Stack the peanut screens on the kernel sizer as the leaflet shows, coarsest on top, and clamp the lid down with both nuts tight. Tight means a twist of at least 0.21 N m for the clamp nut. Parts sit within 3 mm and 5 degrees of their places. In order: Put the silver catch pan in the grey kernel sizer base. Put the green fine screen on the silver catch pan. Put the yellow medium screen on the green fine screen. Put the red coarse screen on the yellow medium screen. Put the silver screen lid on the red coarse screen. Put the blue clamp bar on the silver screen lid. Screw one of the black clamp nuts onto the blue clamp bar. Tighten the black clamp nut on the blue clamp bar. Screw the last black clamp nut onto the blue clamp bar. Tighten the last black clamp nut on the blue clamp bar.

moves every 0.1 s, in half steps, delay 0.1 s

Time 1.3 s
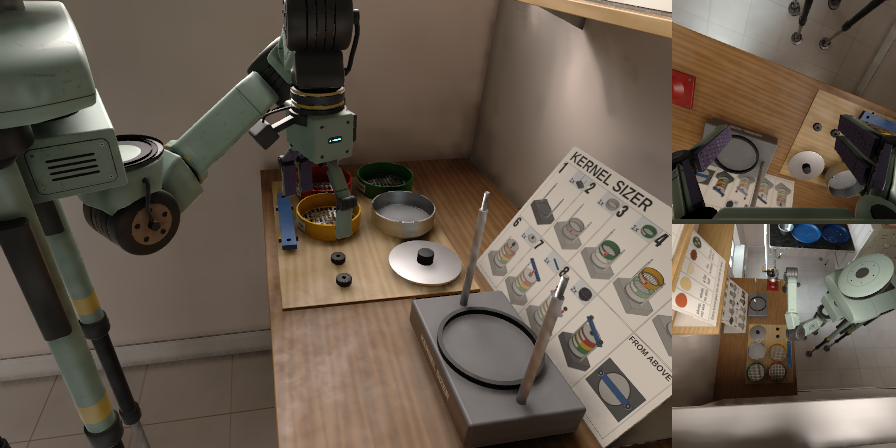C533 R496580381500600500451500587120e476553463

B511483500
B506491500
hold
hold
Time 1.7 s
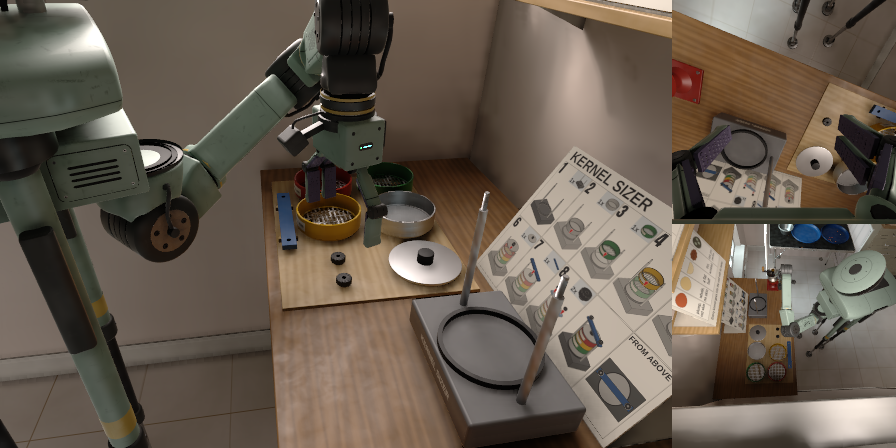C533 R501580379500600500451500587120e482553460

hold
hold
hold
hold
R503506514500498500460
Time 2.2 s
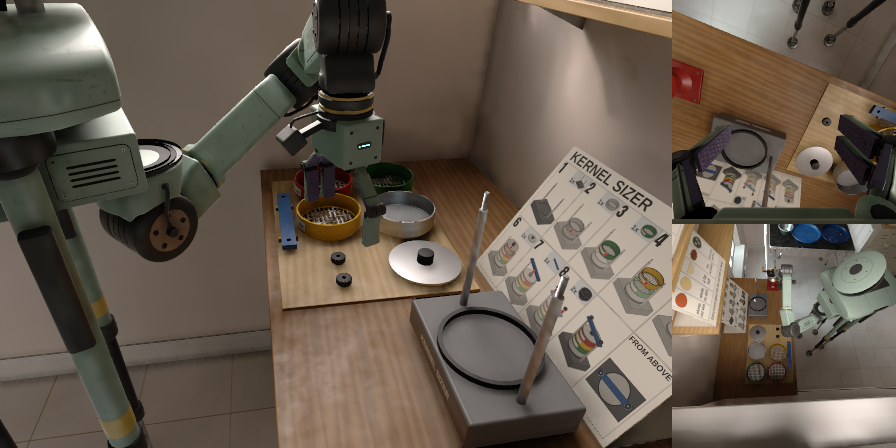C533 R501580379500600500451500587120e481553460

R507512532500498500460
R512520556500496500460e473528540
R517528574500494500460e444518554
R520534589500494500460e429516560
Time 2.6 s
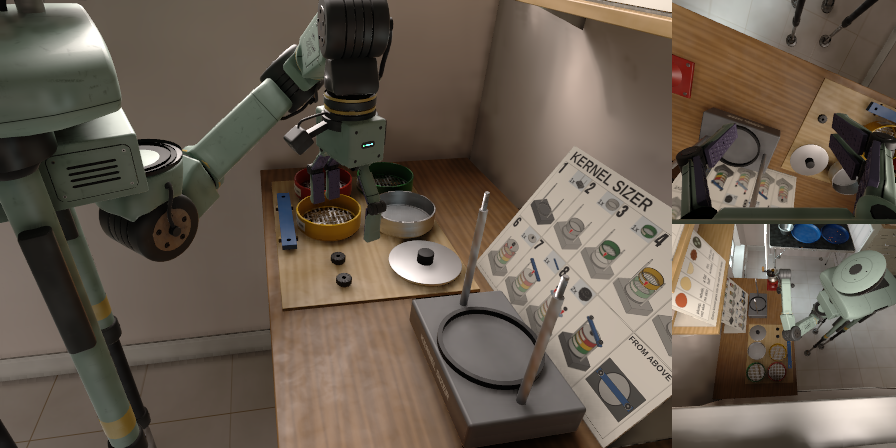C533 R504584390500600499448500586102e475558468

R519536593502494499460e418510556
R521538597502492499460e422516550
R519538598500492500460e419510543
R521538597500492500460e424512536
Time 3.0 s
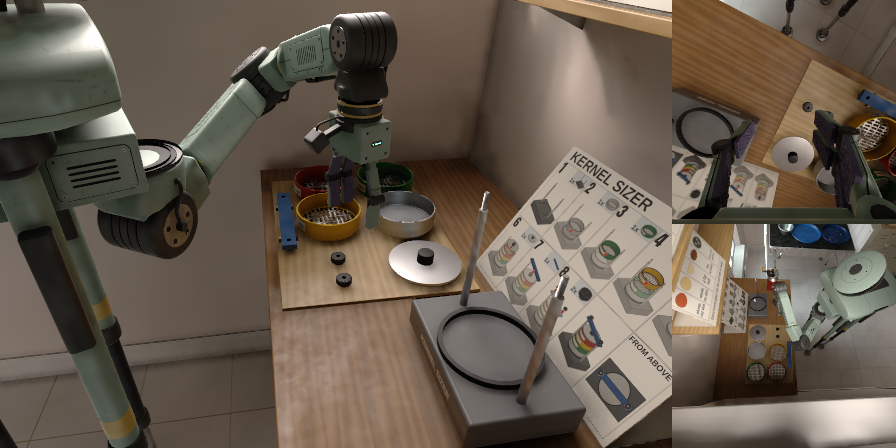C533 R508592410500600499444500583065e458561479

R521538597502494499460e424502527
R521536597502494499464e436510523
R520536599502492499500e449524523
R521538597500492500500e453518517
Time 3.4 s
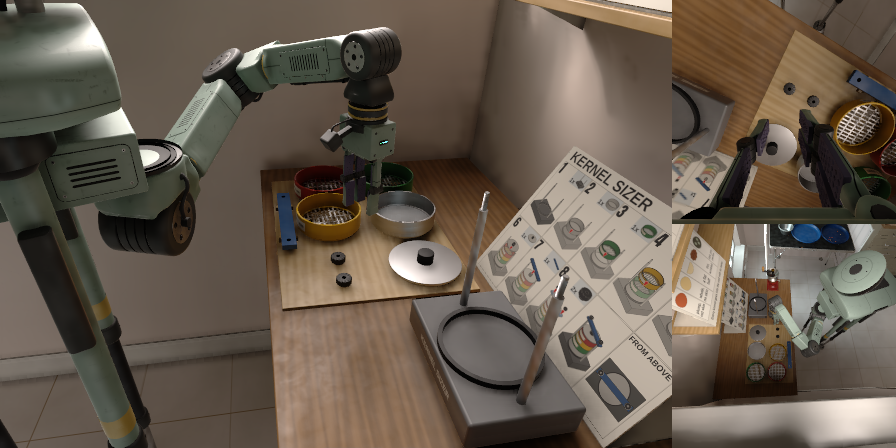C533 R512600430500600500440500580029e444564485

R521538597502492499500e452506511
R521536597502492499500e460508509
R522538598502494499500
R524538598502494499500
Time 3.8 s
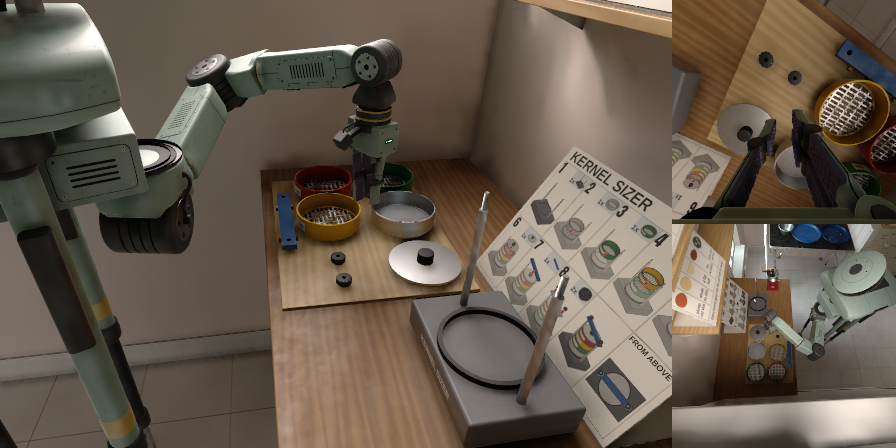C533 R516608451500600500436500577020e436567487

R522538594502492499500
R520536595502492499500
R522538598502492499500
R524538598502492499500
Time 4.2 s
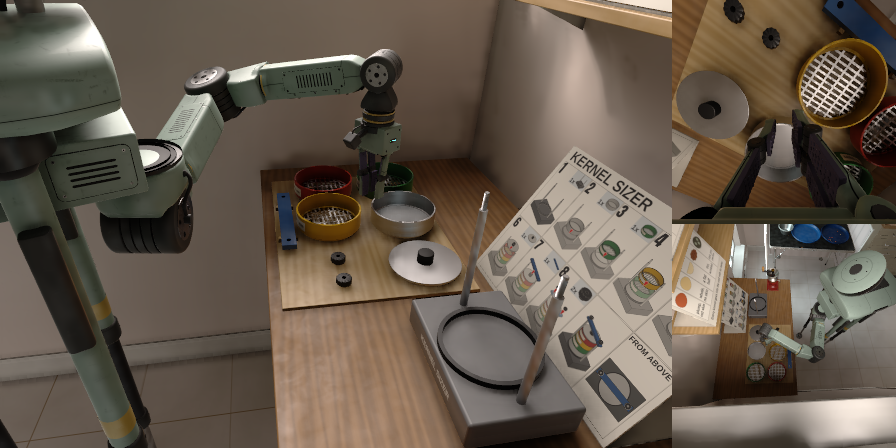C533 R521616472500600500432500573020e434573489

R522538594502494499500
R520532584502494499500
R519530573502494499500
R515520553502496499500
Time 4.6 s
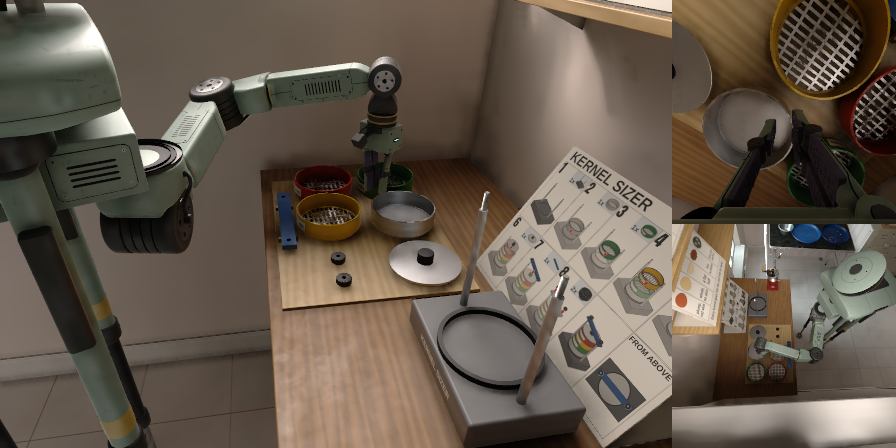C533 R524623490500600500429500570020e436578490

R511514535
R507506514
R504502503
R502500499500498500500
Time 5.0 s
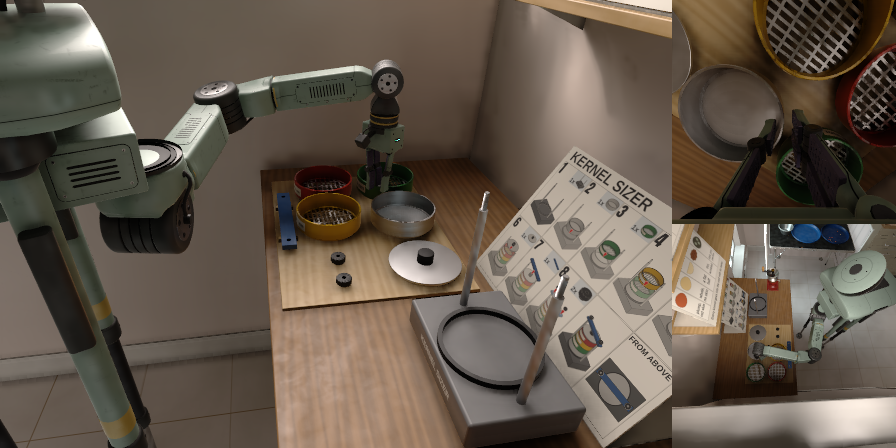C533 R526625495500600500428500570020e437579490

hold
hold
R500512500
R500526500
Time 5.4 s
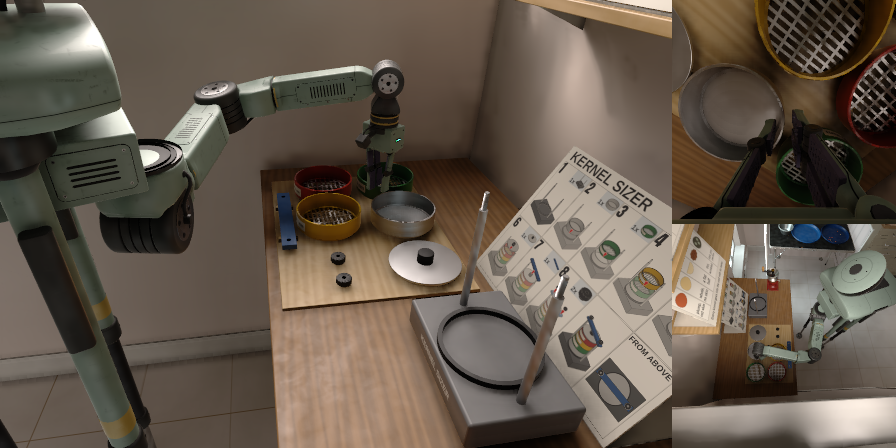C533 R526626495500600500428500569020e437579490

R502540499
R501544497
R501538497
R500526500
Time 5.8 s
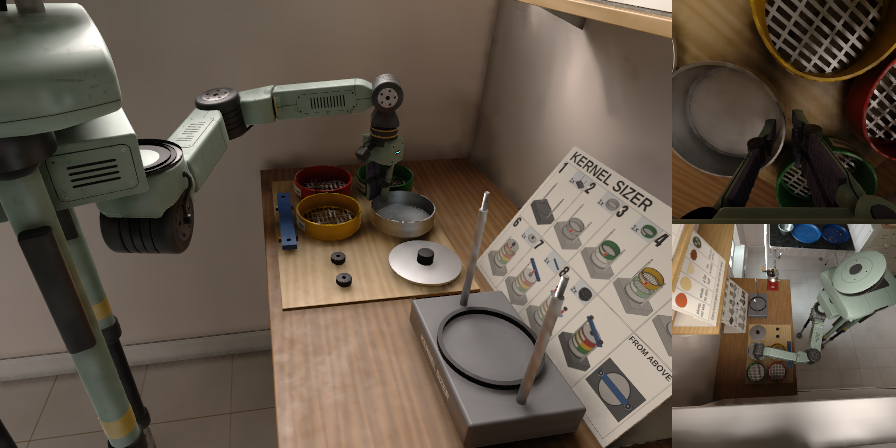C533 R526635495500600500428500569020e437583491

R500512500
R500504500
hold
hold
R500500500500500500480
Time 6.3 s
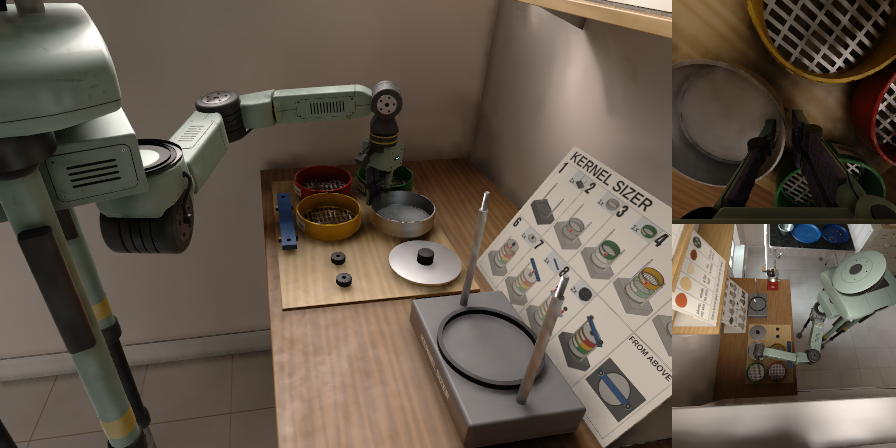C533 R526636495500600500428500569020e436584491

hold
hold
hold
hold
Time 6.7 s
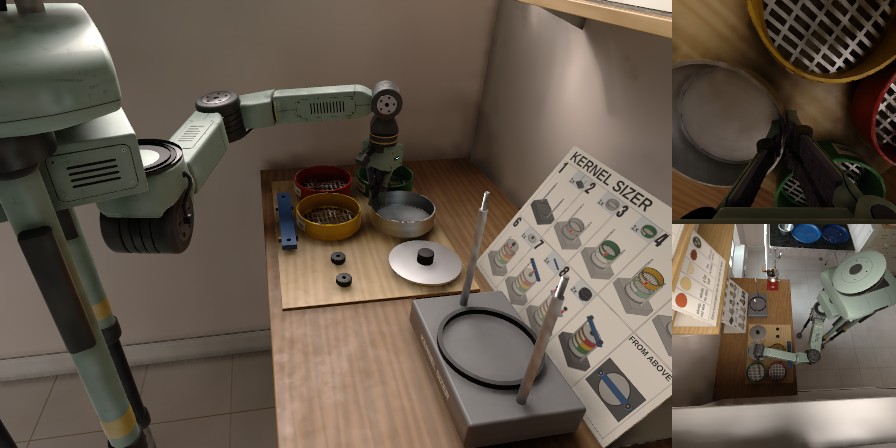C533 R526636495500600500428500569003e436584491

hold
hold
hold
R500490500
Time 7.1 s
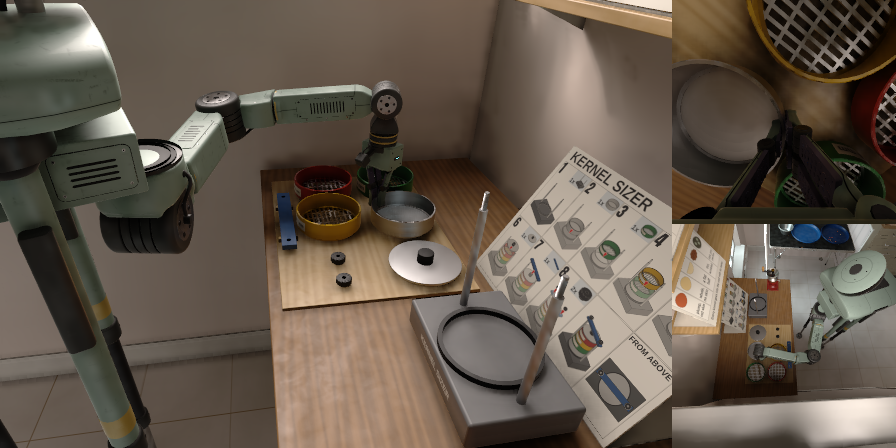C533 R526636495500600500427500569003e436584491

R500472500
R500446496
R496420488
R488422466499496498500
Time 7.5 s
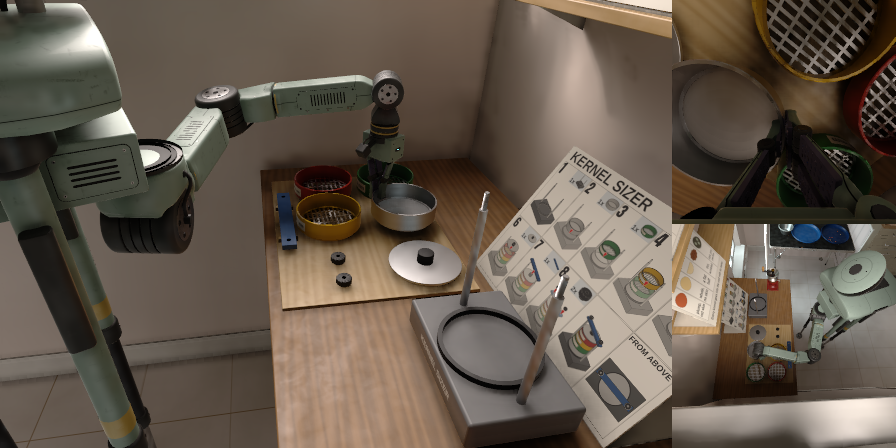C533 R526626494499600500428499569003e437579490

R475440432499492498500
R465468408499492498500
R462482396500492500500
R461488394498490501500
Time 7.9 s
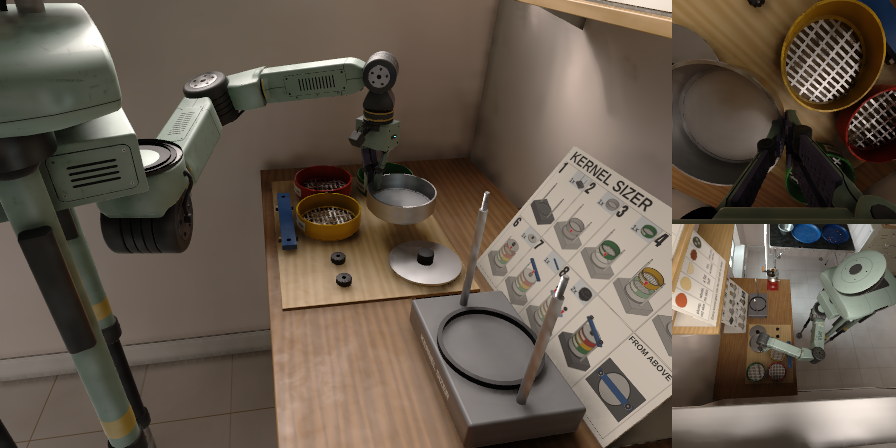C533 R519618476501600502424499565003e431574489

R462490392496488500500
R461492394496490500500
R461490394498490501500
R462490392498490501500
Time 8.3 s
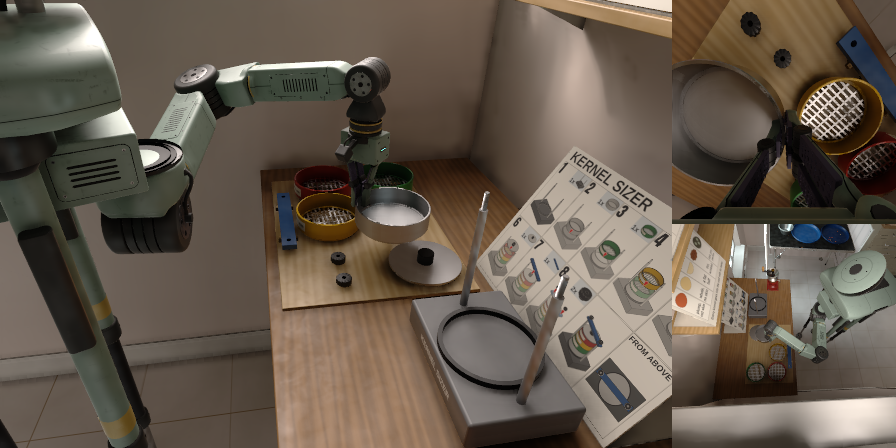C533 R511616454500600501419499558003e429570488

R461490390497490499500
R465492390497490499500
R470492390497488499500
R478492388496488500500
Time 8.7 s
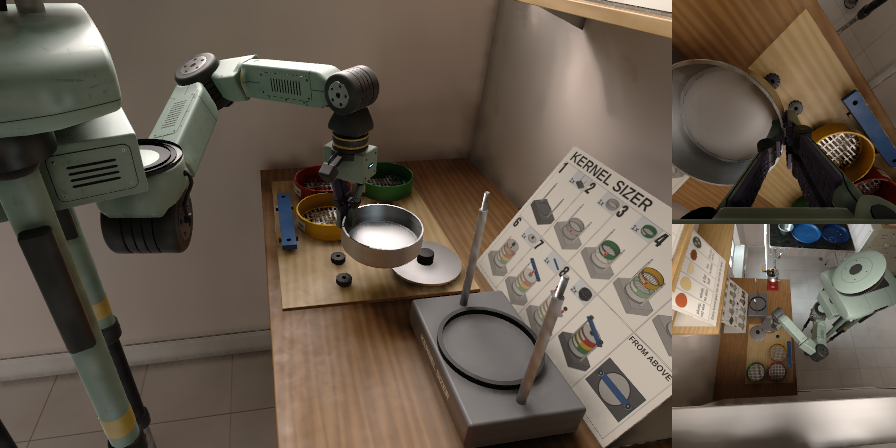C533 R504614431501600502414500552003e433563486

R486494386496490500500e566476480
R497496386497490499500e589488478
R506498386497490499500e609502472
R514498384497490499500e622506462
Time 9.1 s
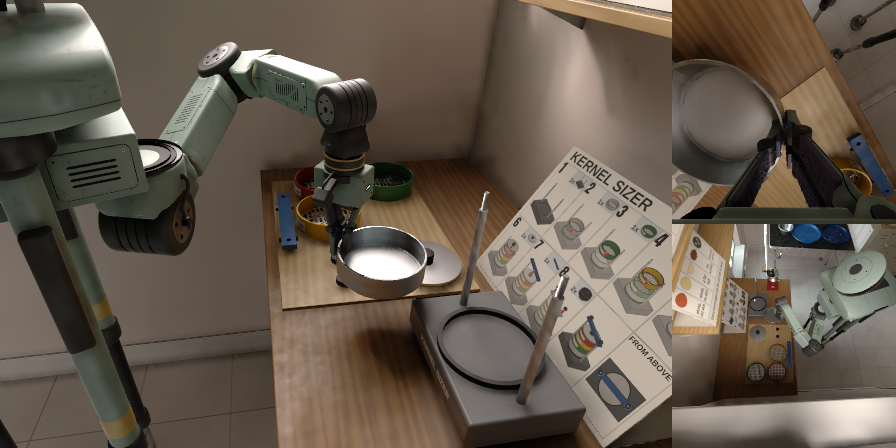C533 R502613407500600501411499545003e451559481

R517498386497490499500e625514451
R525498389497490499500e615500439
R535498391497490499500e610502430
R551500410497492499500e598514431
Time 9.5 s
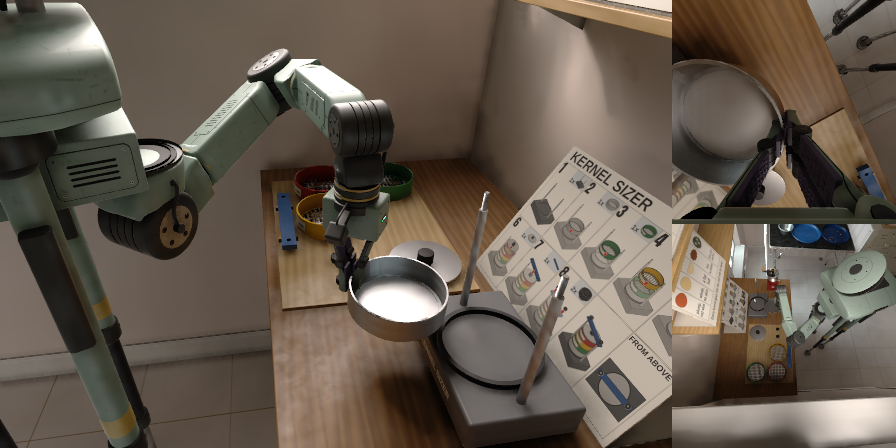C533 R508613384499600501408499538003e477559468

R574502438497494499500e573516444
R591500468500496500500e552512456
R598500494e534510470
R590500511499498498500
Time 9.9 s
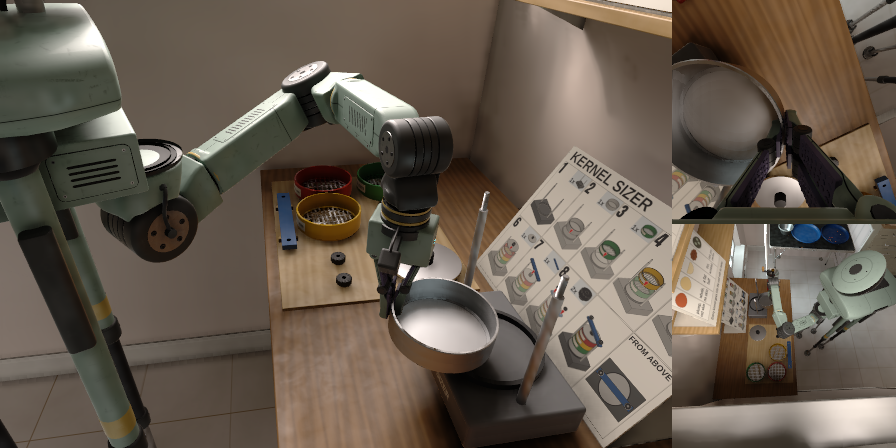C533 R525613375498600501406497535003e490562457

R587500517
R572506514499500498500
R545516509
R521516505
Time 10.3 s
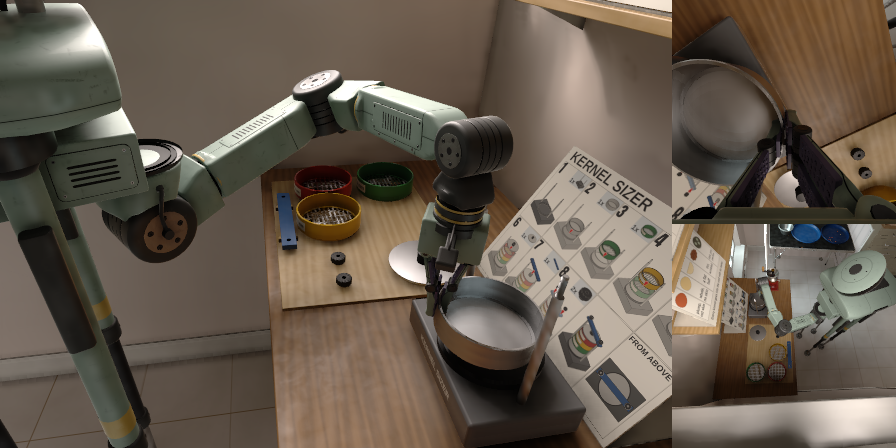C533 R539615378497600501406497534003e494565454

R507508505
hold
hold
hold
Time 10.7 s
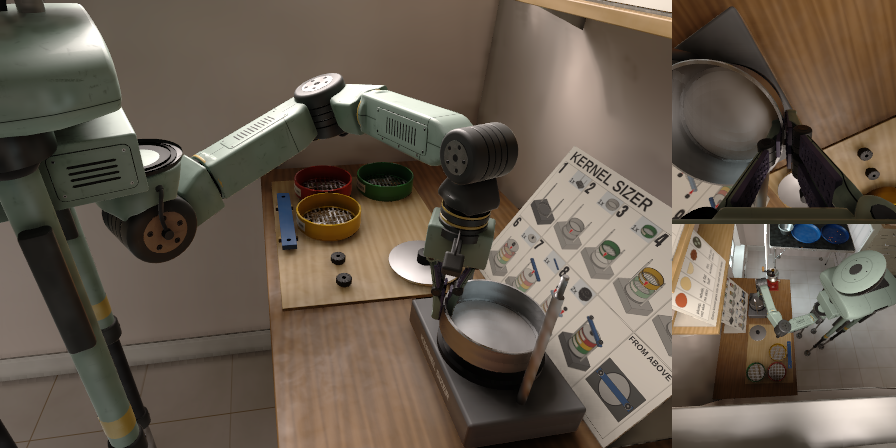C533 R540616378498600501406497535003e494566454

R503504501
R503508501499502498500
R503512501
R503512501
R500510500
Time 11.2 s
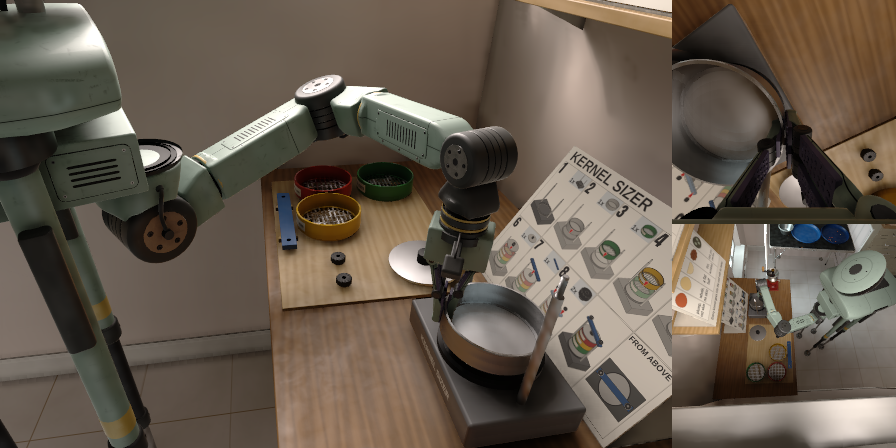C533 R541619379498600501407498535003e494567454

R500506500499500498500
R502504499
R504504498
R502506499498500496500
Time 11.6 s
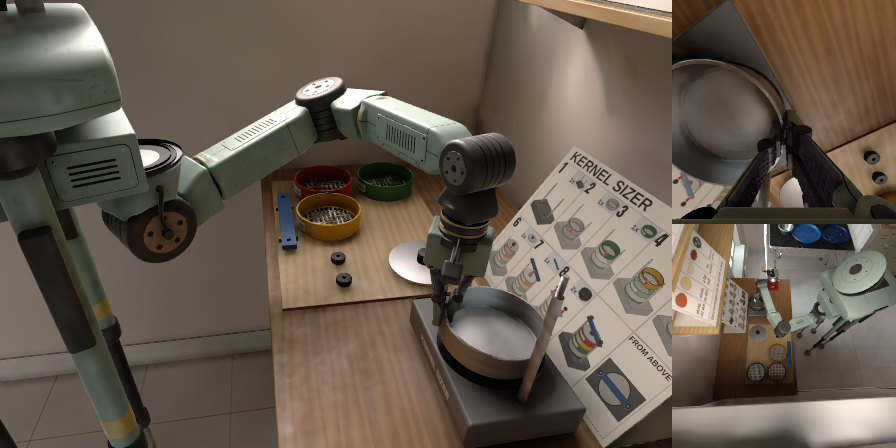C533 R541620378498600500407498535003e494568454

R500508500497500495500
R498508501497500495500
R498508501499500494500
R498508501
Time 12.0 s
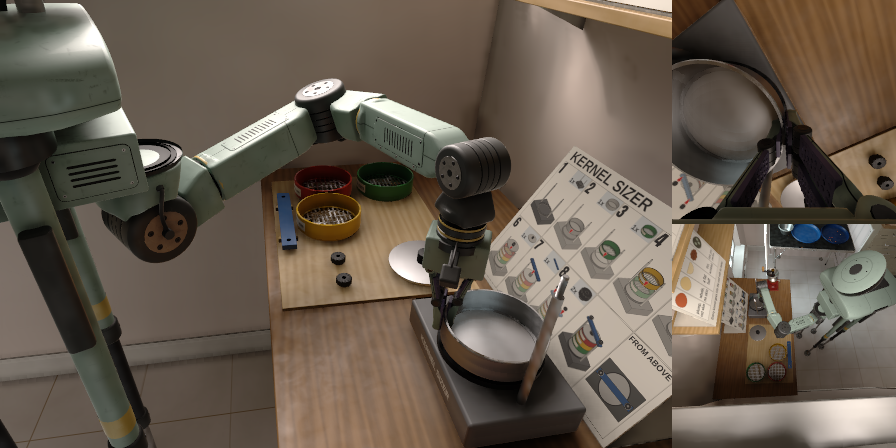C533 R541622378501600499407501535003e493569456

R500504500
R500502500499500498500
hold
hold
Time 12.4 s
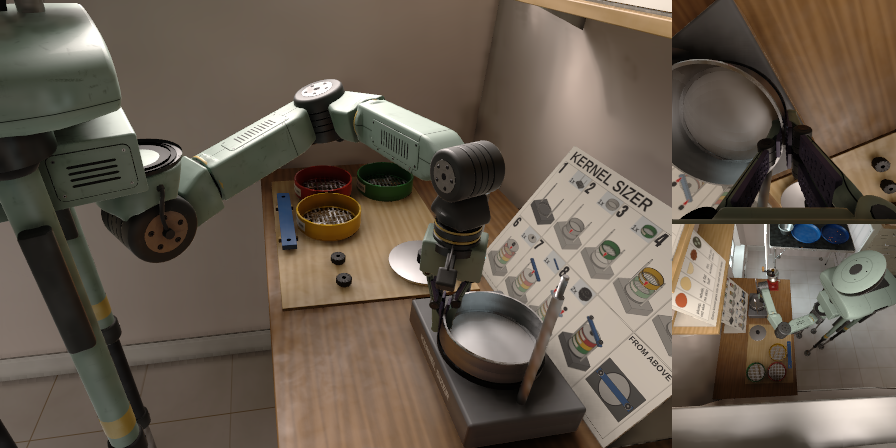C533 R541623379502600499407503535003e493569457

R500498500
hold
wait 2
R500500500500500500514
hold
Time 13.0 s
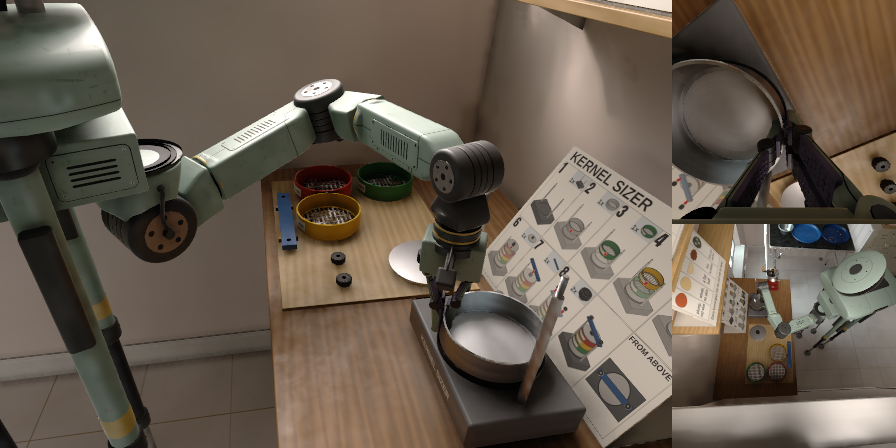C533 R541623379502600499407502535003e493569456

hold
hold
hold
hold
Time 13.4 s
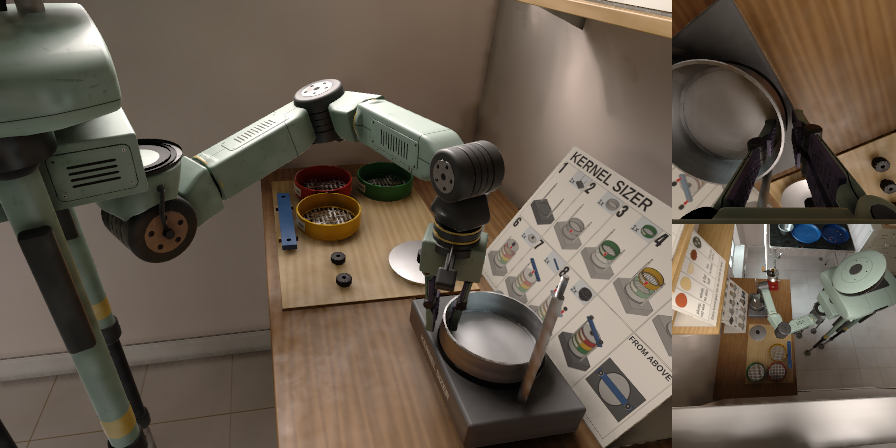C533 R541623379502600499407503535020e493569457

hold
R500486500
R498468501501500502500
R487450509
R474436520502500504500
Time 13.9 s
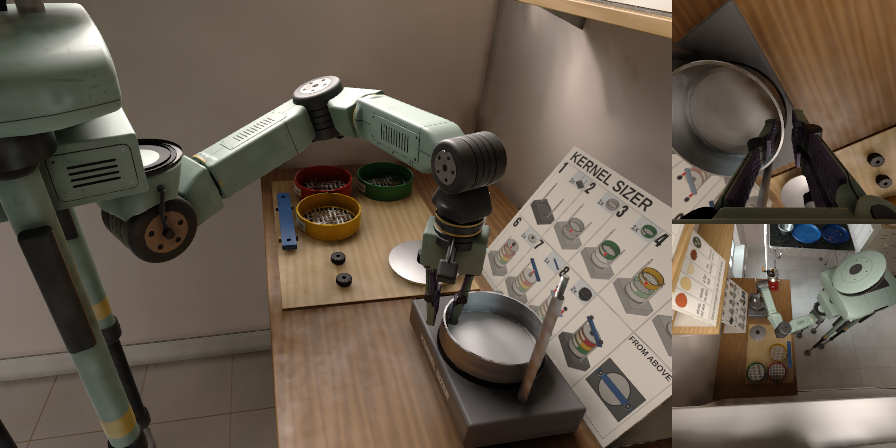C533 R540617379502600499407502535020e492566456

R460450549502502504500
R451478576
R461502597
R476508608500502500500
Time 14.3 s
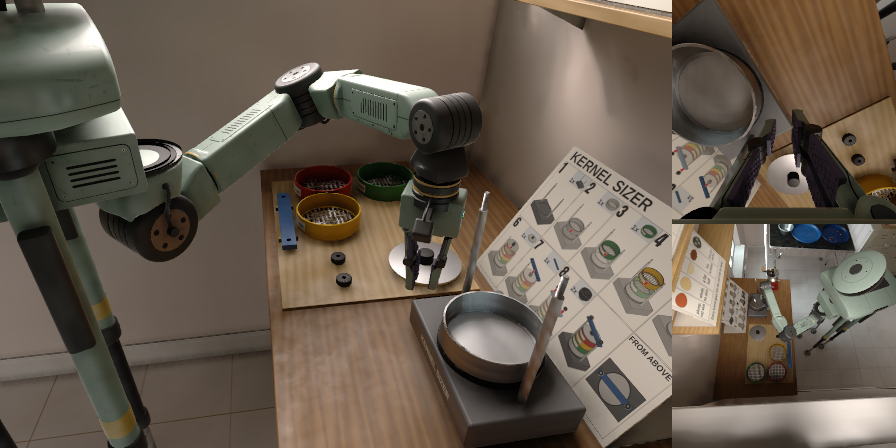C533 R531611393501600500407501536020e481564467

R486512612
R488512611501502502500
R490512610501502502500
R490510610501502502500e422496537
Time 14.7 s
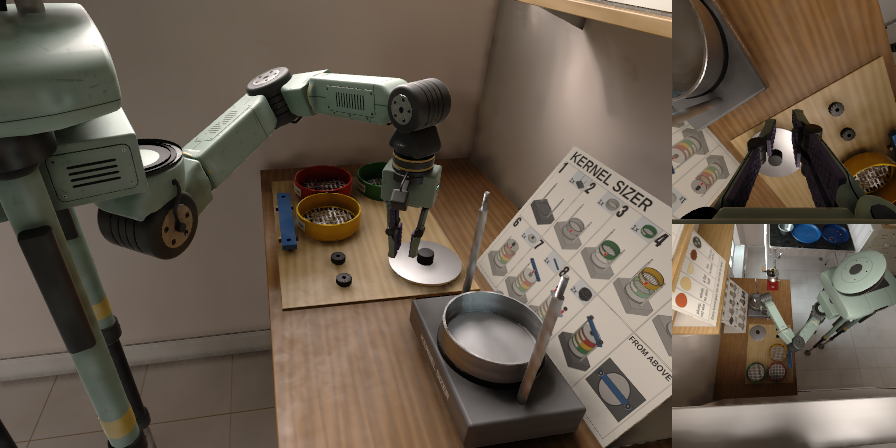C533 R528613417501600500407501538020e465570479

R490510610501502502500e419488531
R488508611503502501500
R489510608502502499500
R489512613502502499500
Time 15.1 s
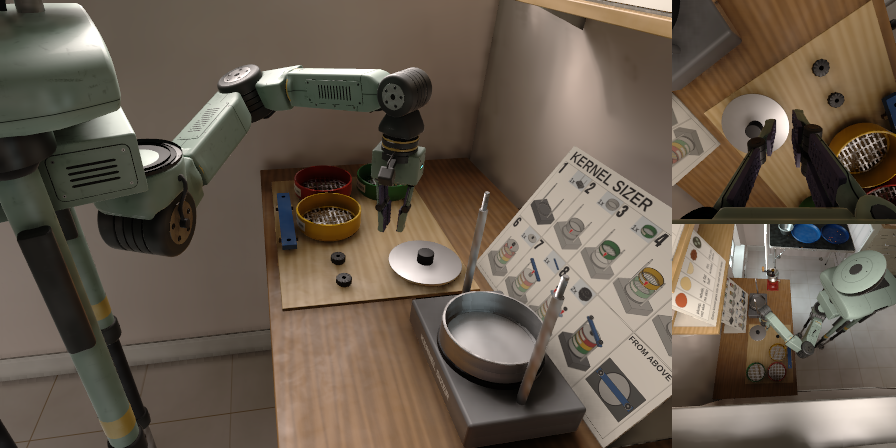C533 R526615440500600500408500539020e449571486

R488510611500502500500e439494512
R488510611e441484507
R488510611503502501500e452494506
R490512610502504499500
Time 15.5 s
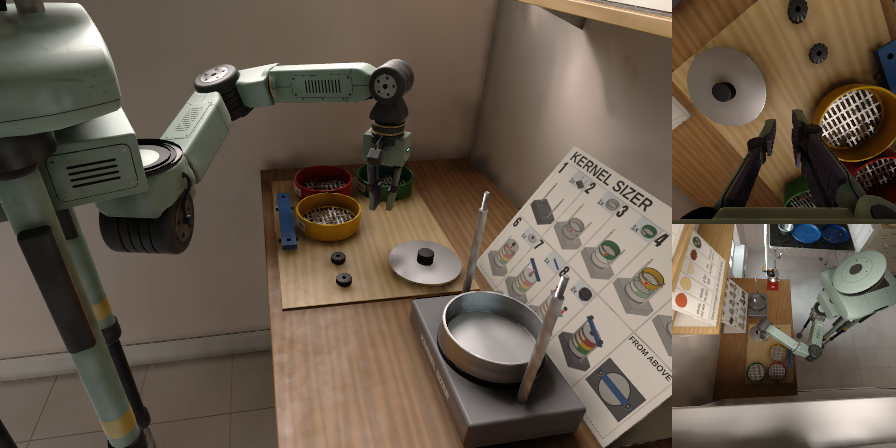C533 R523617464500600500409500541020e437571488

R490510610
R489510613
R489510608501502502500
R491510612
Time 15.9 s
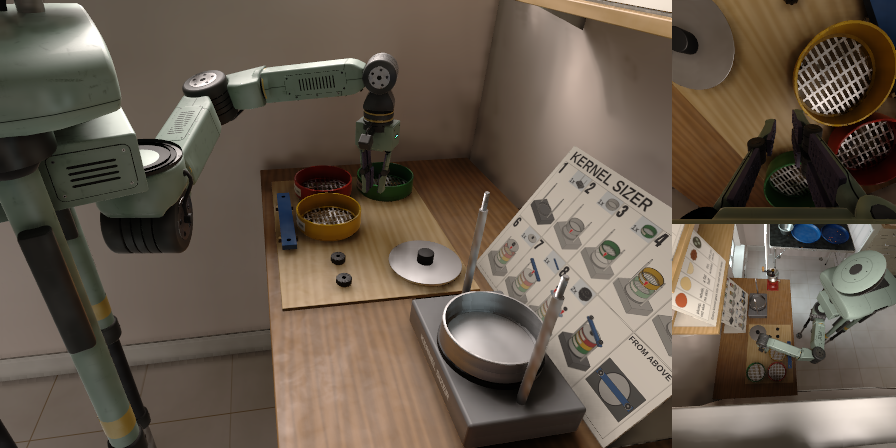C533 R521620487500600499409500542020e432575489

R491510612502502499500
R490510610502502499500
R490510610502502499500
R490512610
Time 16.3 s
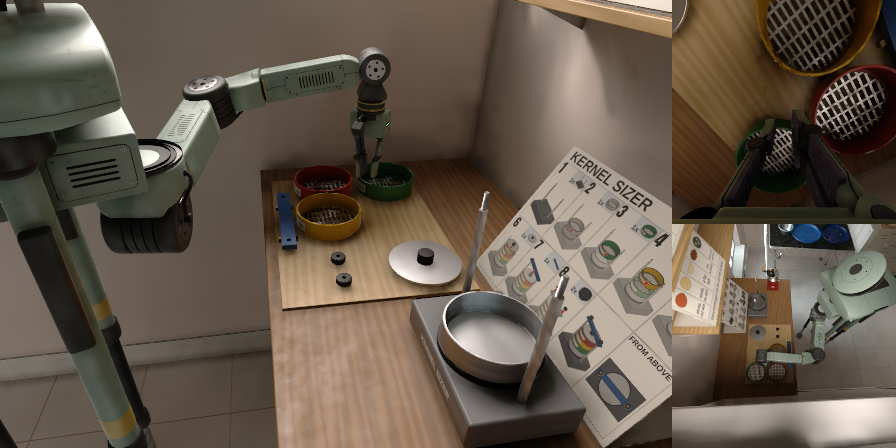C533 R519622511500600499410501544020e432577490

R491510603502502499500
R494508590
R495506567
R498504546
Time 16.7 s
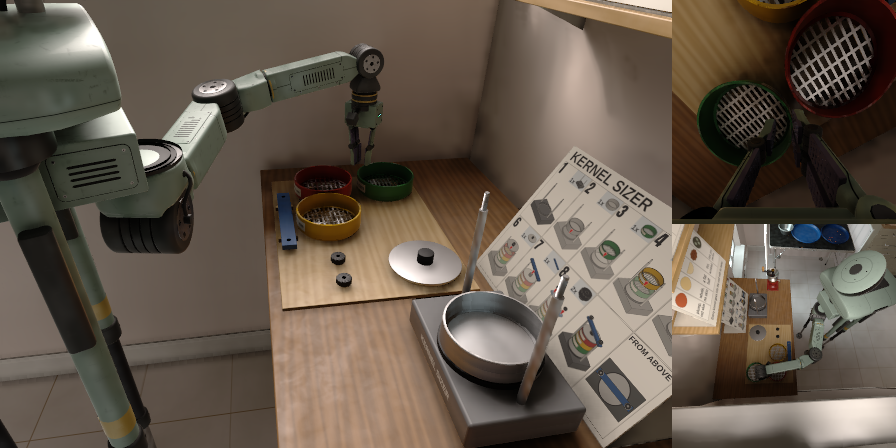C533 R516624530500600499411501545020e437578490

R500502522
R503500505503502501500
R503500501
hold
